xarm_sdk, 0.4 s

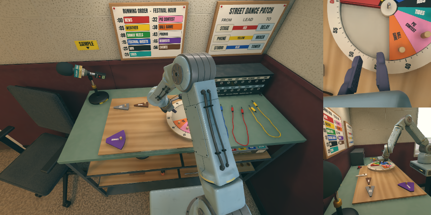R 582 46 107, 20 -55 -81, -94 -34 0, 28. Camera 21 177 702, 71 -7 -71, -9 -100 0
arm.set_servo_cartesian([581.7, 46.5, 106.7, 179.8, -36.0, -69.8])
arm.set_gripper_position(330)

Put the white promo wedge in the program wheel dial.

arm.set_servo_cartesian([644.3, 67.8, 111.9, 180.3, -33.1, -39.2])
